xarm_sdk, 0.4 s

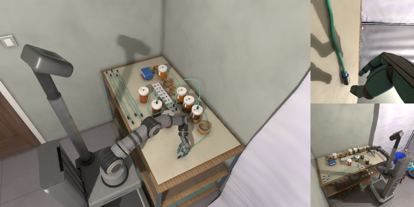R 482 -12 47, -66 -22 -72, 26 -96 6, 14, tips 12 20 104, 13 58 105, 6 36 62. Base. Camera 59 -500 1187, 30 61 -73, 90 -43 0
arm.set_servo_cartesian([482.0, -11.5, 47.4, 175.3, 43.8, 12.1])
arm.set_gripper_position(151)
arm.move_thumb(12.3, 20.3, 104.3)
arm.move_index(13.1, 58.1, 105.4)
arm.move_middle(5.5, 36.2, 61.8)
base.move(0.0, 0.0, 0.0)

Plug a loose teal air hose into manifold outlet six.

arm.set_servo_cartesian([481.5, -11.2, 35.6, 175.1, 43.9, 12.1])
arm.set_gripper_position(149)
arm.move_thumb(12.5, 20.4, 104.4)
arm.move_index(13.2, 57.9, 105.2)
arm.move_middle(5.5, 36.5, 61.7)
base.move(0.1, 0.0, 0.0)
